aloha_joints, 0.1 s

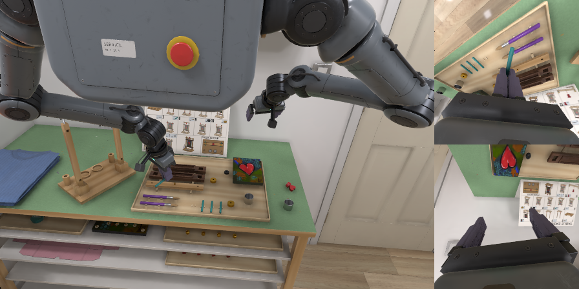R joints 18 58 -47 120 -29 -51 77, 480 -231 1134, 64 12 -76, -28 96 -9, 94. L joints 18 37 -72 104 -35 -58 71, 300 92 946, 23 -13 -97, 61 79 4, 7. Torso joints 785. Base. Camera -504 -145 1593, 85 7 -52, 11 -99 5
[0.322, 0.642, -1.249, 1.824, -0.617, -1.013, 1.236, 0.07, 0.318, 1.009, -0.820, 2.103, -0.502, -0.893, 1.345, 1.00, 0.785, 0.000, 0.000, 0.000]

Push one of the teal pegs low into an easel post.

[0.362, 0.776, -1.376, 1.905, -0.423, -0.945, 1.031, 0.00, 0.317, 1.009, -0.820, 2.102, -0.501, -0.894, 1.344, 1.00, 0.785, 0.000, 0.000, 0.000]
